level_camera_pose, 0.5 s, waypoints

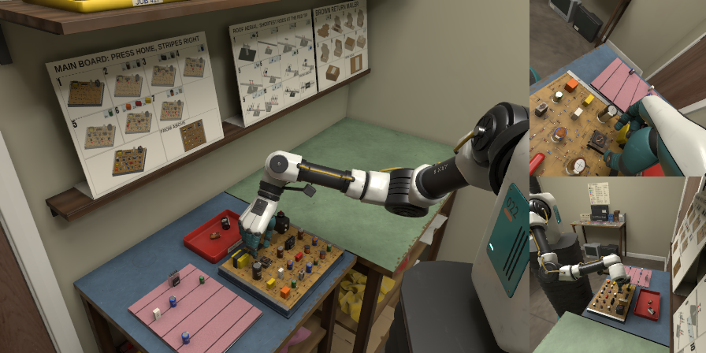R -7 687 774, 0 100 0, -56 0 -83, 21, tips 15 22 125, 15 71 126, 6 44 74, -10 40 66, -21 39 60. Base. Camera 735, 0 52 86, 100 -1 0
R498672443500600500444500417021t500500500i500500500m500500500r500500500l500500500 B500500500

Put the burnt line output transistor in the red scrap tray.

R499680444500600500444500417021
